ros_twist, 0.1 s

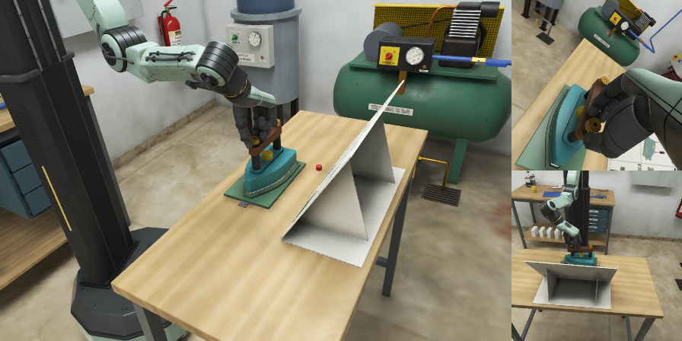R 607 -161 983, 2 -1 -100, 41 91 0, 28, tips 19 33 148, 31 79 150, 9 80 150, -13 49 79. Base. Camera 810 -1003 1433, -20 82 -54, 98 20 -7

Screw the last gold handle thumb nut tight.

twist: {linear: {x: -0.005, y: 0.009, z: -0.005}, angular: {x: 0.03, y: -0.02, z: 1.66}}
gripper: {position: 0.024}
thumb: {thumb_x: -0.002, thumb_y: 0.037, thumb_z: 0.001}
index: {index_x: 0.000, index_y: -0.013, index_z: 0.000}
middle: {middle_x: 0.000, middle_y: -0.039, middle_z: 0.000}
ring: {ring_x: 0.000, ring_y: 0.000, ring_z: 0.000}
cmd_vel: {linear: {x: 0.000, y: 0.000}, angular: {z: 0.00}}
